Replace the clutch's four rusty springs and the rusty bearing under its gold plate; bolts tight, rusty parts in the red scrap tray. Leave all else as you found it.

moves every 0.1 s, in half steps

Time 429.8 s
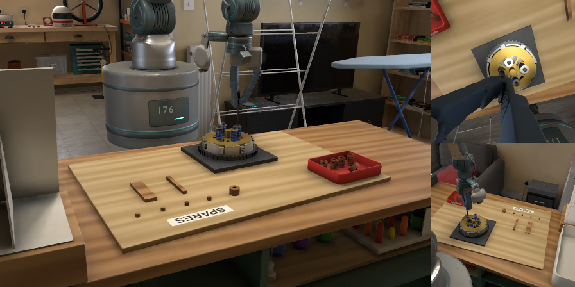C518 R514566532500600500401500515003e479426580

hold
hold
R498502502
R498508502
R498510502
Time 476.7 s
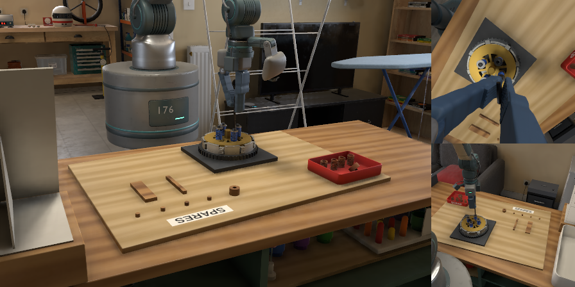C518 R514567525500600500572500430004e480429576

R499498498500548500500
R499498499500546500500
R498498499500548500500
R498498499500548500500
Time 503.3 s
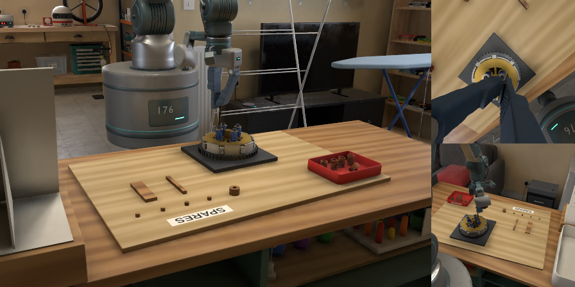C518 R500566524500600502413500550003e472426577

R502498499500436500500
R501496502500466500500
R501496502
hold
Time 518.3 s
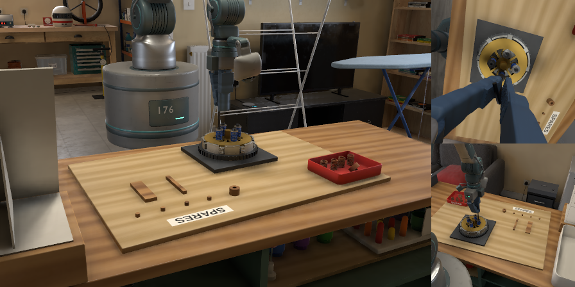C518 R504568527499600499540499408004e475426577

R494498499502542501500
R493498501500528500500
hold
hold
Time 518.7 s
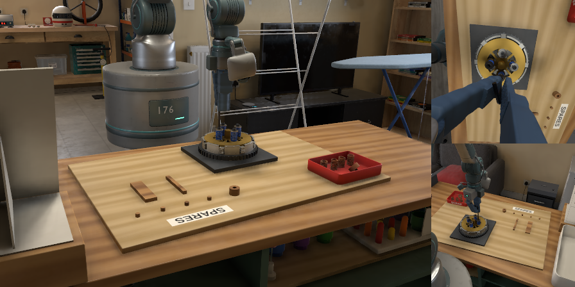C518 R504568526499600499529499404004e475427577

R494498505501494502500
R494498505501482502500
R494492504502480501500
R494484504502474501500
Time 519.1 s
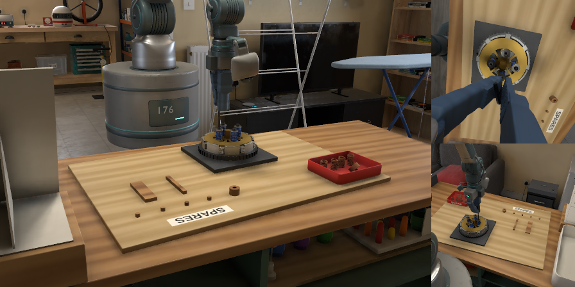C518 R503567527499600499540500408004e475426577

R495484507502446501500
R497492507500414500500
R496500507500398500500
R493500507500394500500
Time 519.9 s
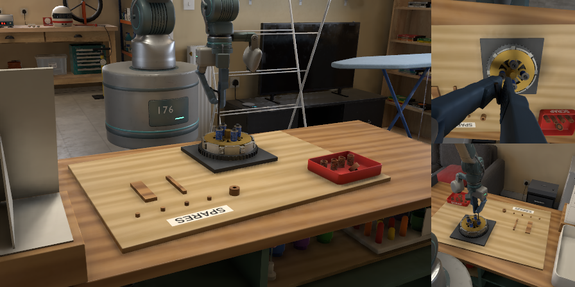C518 R501566528501600499595500531004e473425579

R492498500500390502500
R492498499500390500500
R492498497500390500500
R493498495500392500500
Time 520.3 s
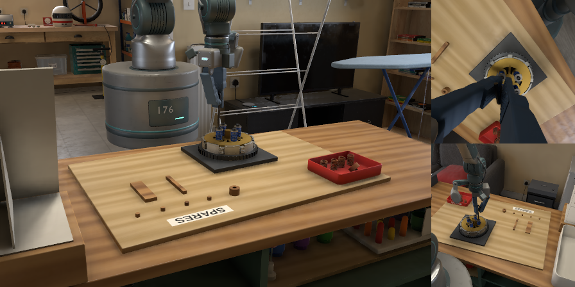C518 R499566528501600500542500591004e472425579

R497498495499392503500
R498496494499396503500
R500496496500414500500
R498498498500436500500
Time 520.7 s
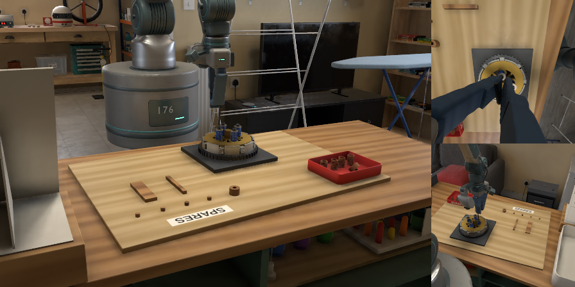C518 R499566526501600500473500596004e471425578

R498498500500464500500
hold
R499498502
hold
R499498502500498500500
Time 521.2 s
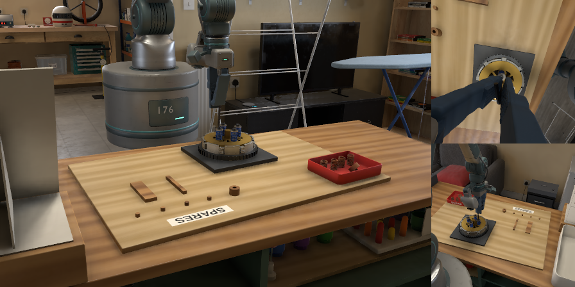C518 R499566526501600501463500593004e472425578

R499500502500488500500
R502502501500480500500
R502502501500484500500
R499502502
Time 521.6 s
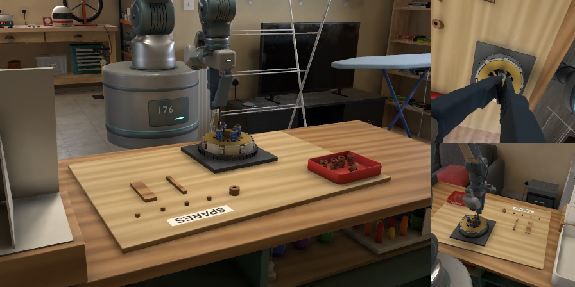C518 R500566526501600501454500589004e472426577

R499506502
R499508502
hold
R499504502
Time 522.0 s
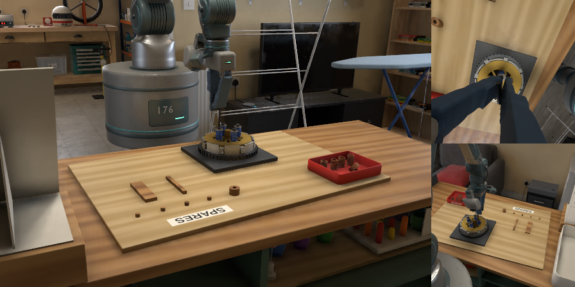C518 R500567526501600501453500588004e472426576

hold
hold
R496504498505500496500
R495502497512500490539
R495502497
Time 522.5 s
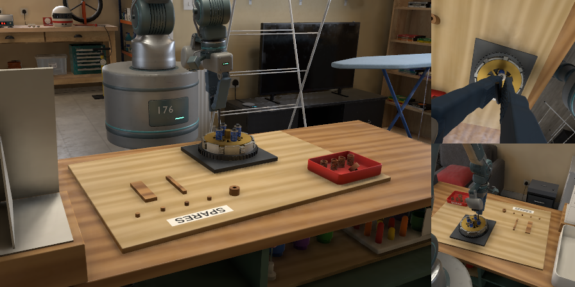C518 R499568525506600507453497588013e471427574

R497502501501502498500
R500498504
R498496504500500500500
hold
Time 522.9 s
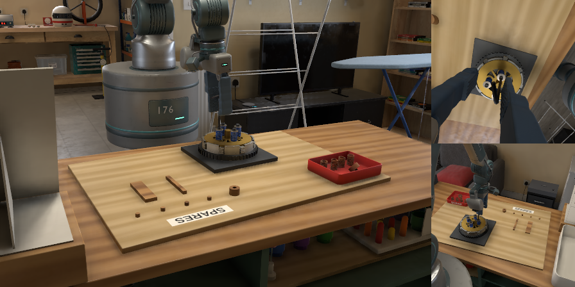C518 R499568525506600507453497588045e471427574

R500498500
hold
hold
hold
R493494508499510502527
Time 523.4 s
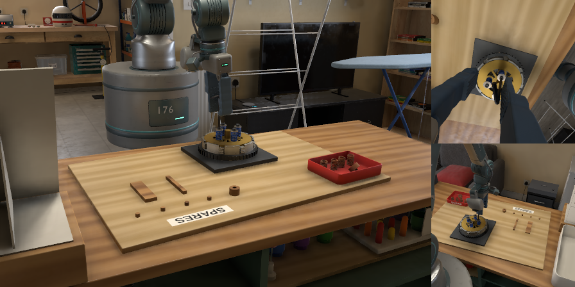C518 R499568525506600507453497588045e471427573

R491490513500526504500
R498492517502556505500
R509494515503584503500
R514496510505600505500
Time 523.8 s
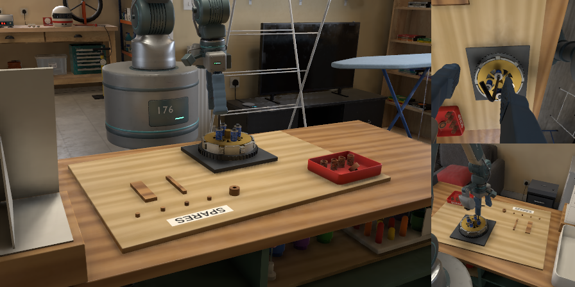C518 R499567528505600506491495600072e471426576

R515496508505604507500
R515498505505606506500
R511498501506608505500
R508498498505608504500
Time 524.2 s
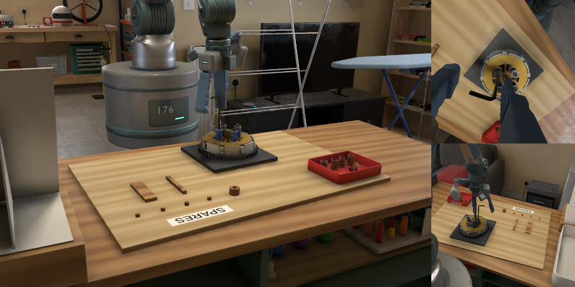C518 R502567529505600506566493575072e472426576

R508498494505606506473
R507496491506606505500
R503498486504604504500
R490500475503600505500
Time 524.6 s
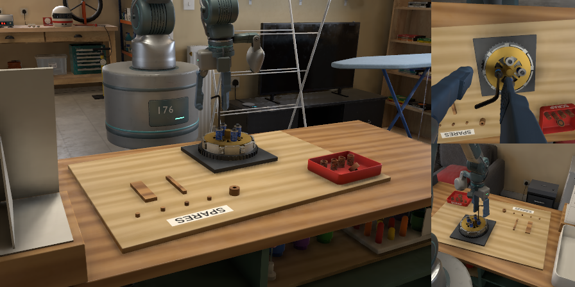C518 R504567526505600506600495504045e473427575

R480502463504590504500
R479502464504572503500
R486500475501552504500
R493498490499528503500
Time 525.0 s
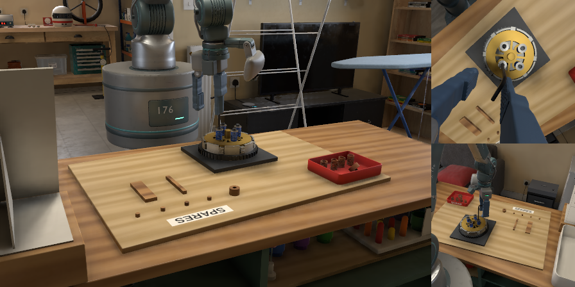C518 R500567519505600507587499451045e471430571

hold
R499496503500500500500
R499498503
hold
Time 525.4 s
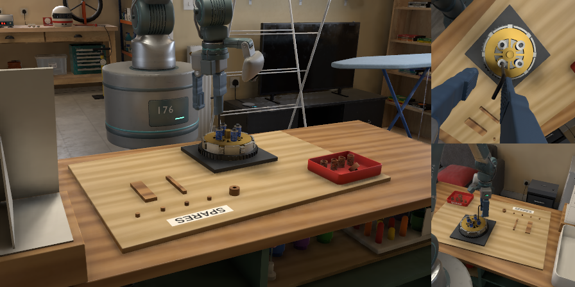C518 R500567519505600506585499447045e471430571

R499498503498502501500
R508498509495516508500
R515498517492530514500
R520498522489540520500
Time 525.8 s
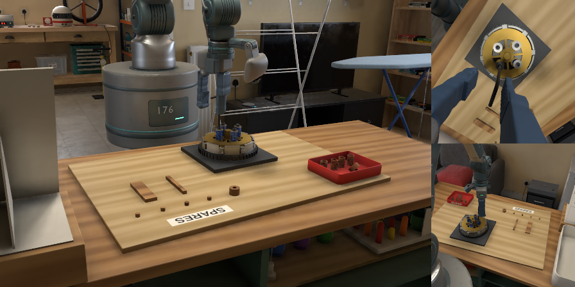C518 R502567521498600502576503435045e474429572

R522498524488546523477
R515502522488550528500
R505504515488552532500
R495508506489554536500
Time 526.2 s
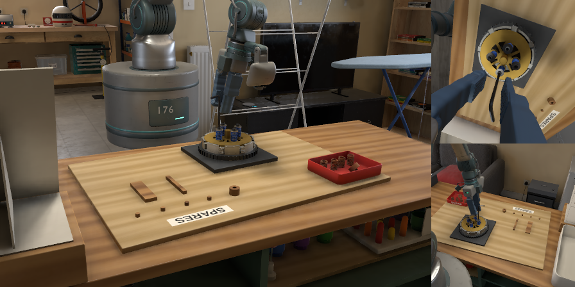C518 R504568524475597499545510411022e483431575

R487510502489556542500
R483512499491556544500
R484510499492554544500
R484508501492546537500
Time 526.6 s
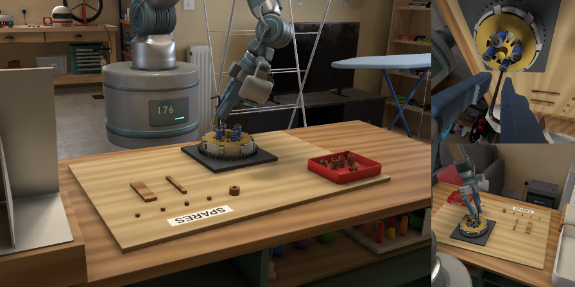C518 R502571524447584509501512401022e494443568

R486506502493536529500
R490500504498520516500
R496498502500506506500
hold
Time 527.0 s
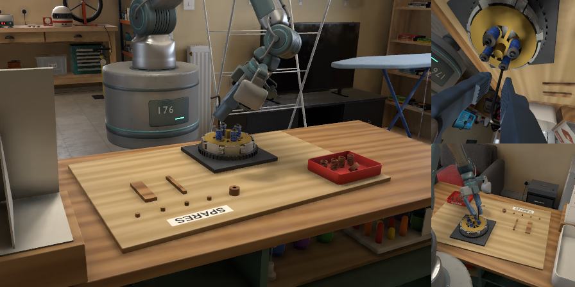C518 R500572524440578515488510401022e498450564

hold
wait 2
R496498500
hold
hold
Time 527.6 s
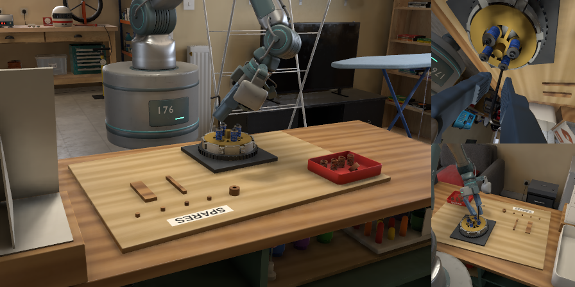C518 R500572524440578515488510401022e498450564

hold
R498500506
R497500512500500500478
hold
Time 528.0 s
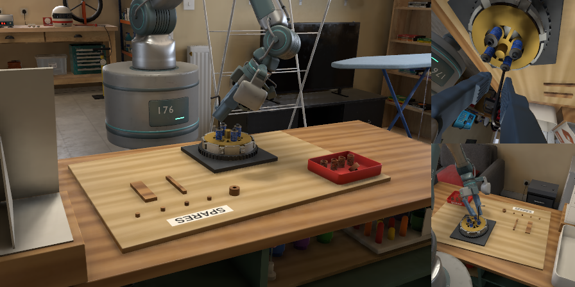C518 R500572525440578515488510401021e498450564

hold
hold
hold
hold
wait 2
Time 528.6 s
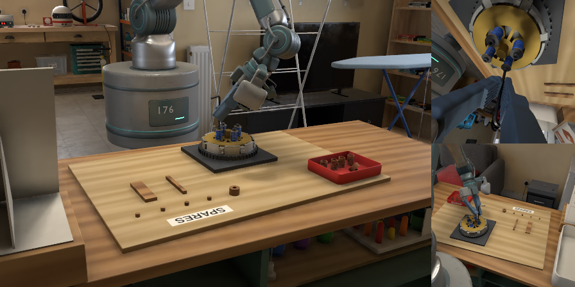C518 R500572526439578515488510401004e498450565

R498494502490500499500
R500488504484500501500
R500474504486500501500
R498464498492498499500
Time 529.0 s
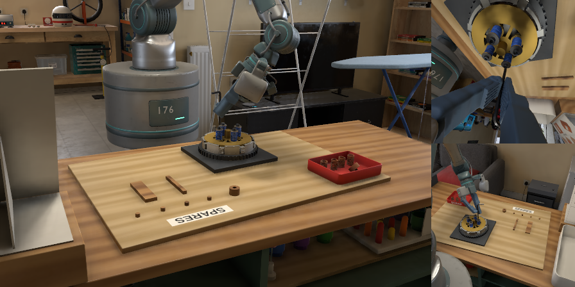C518 R500569526439579508488501401004e498446568

R484466480494492487500
R469478457495486470500
R453498432496480454500
R444512415494472442500
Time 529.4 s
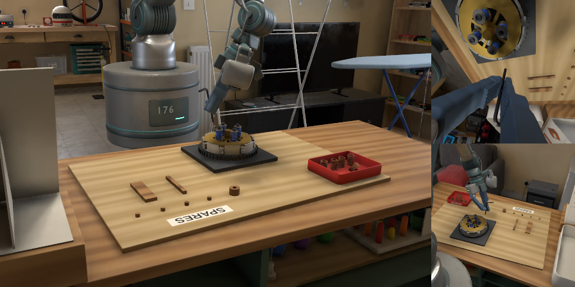C518 R493566515461592499500499400004e486437569

R446516415497472440500
R450514422498474444500
R454514426498476450500
R454512432500478454500
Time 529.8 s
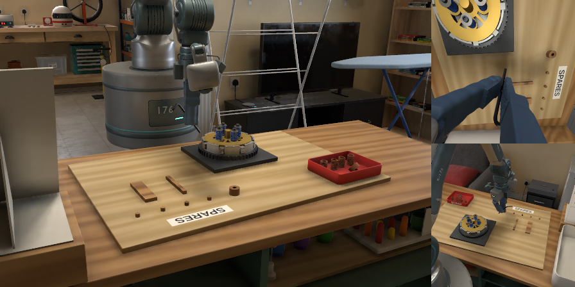C518 R482570498501600494518494402004e466433564

R457510434502478454500
R457514433505474450500
R456522432509472442500
R465538440512470437500
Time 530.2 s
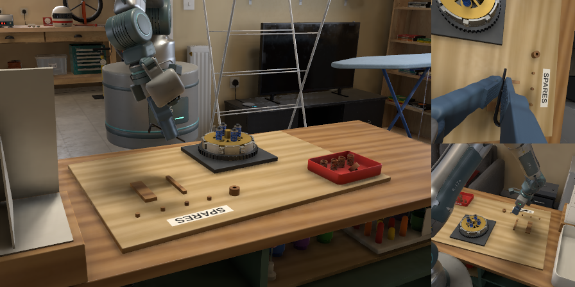C518 R472574482540592504533489406004e449444550

R480564462515468435500
R495584487516470439500
R503586502516474449500
R506572509514480463500
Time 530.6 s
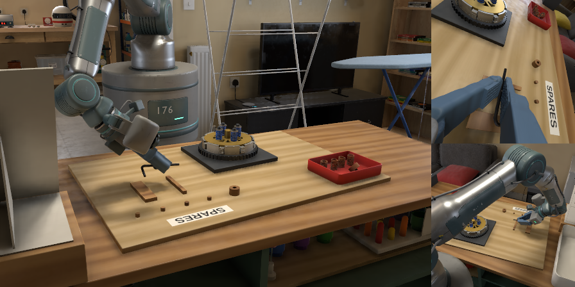C518 R471592478570567525546484413004e435477531

R505548510508490478500
R504528507504496490500
R503518506
R501514504
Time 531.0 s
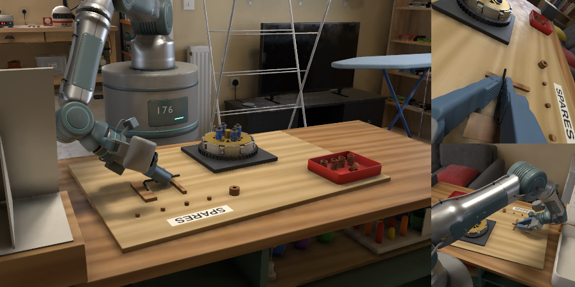C518 R471598479574561529548483414004e432491528

R501508501
hold
hold
R501506501500500500510
